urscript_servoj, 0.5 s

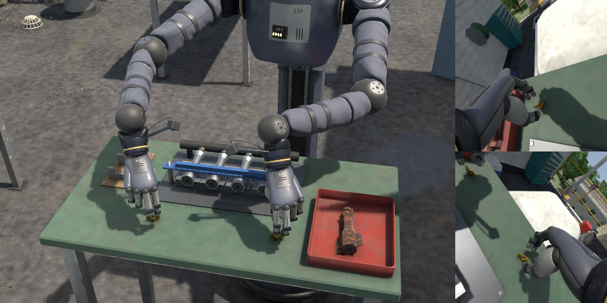R joints 76 24 -77 45 86 -50 -17, 747 -188 42, -1 0 -100, 84 54 0, 33, tips 15 23 125, 24 71 126, 7 70 125, -10 40 66, -21 39 59. L joints 67 11 -62 58 24 -83 69, 720 124 43, -1 1 -100, -87 -49 0, 32, tips 15 -23 125, 24 -71 126, 6 -70 126, -10 -40 66, -22 -39 60. Torso joints 701. Base. Camera 1621 340 908, -77 -28 -58, -32 95 -3
servoj([1.3213, 0.4259, -1.3387, 0.7874, 1.5029, -0.8782, -0.2939]) # right
rq_move(168) # right
set_thumb([0.015, 0.023, 0.125]) # right
set_index([0.024, 0.071, 0.126]) # right
set_middle([0.007, 0.070, 0.125]) # right
set_ring([-0.010, 0.040, 0.066]) # right
set_little([-0.021, 0.039, 0.059]) # right
servoj([1.1670, 0.1910, -1.0841, 1.0197, 0.4165, -1.4548, 1.2089]) # left
rq_move(169) # left
set_thumb([0.015, -0.023, 0.125]) # left
set_index([0.024, -0.071, 0.126]) # left
set_middle([0.006, -0.070, 0.126]) # left
set_ring([-0.010, -0.040, 0.066]) # left
set_little([-0.022, -0.039, 0.060]) # left
set_torso([0.701])
set_base([0.000, 0.000, 0.0000])

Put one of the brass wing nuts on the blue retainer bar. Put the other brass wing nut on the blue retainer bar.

servoj([1.3120, 0.4149, -1.3352, 0.7662, 1.5014, -0.8662, -0.3073]) # right
rq_move(169) # right
servoj([1.1582, 0.1890, -1.0861, 1.0099, 0.4092, -1.4387, 1.2113]) # left
set_middle([0.006, -0.071, 0.126]) # left
set_little([-0.021, -0.039, 0.060]) # left
set_base([0.000, 0.000, 0.0005])
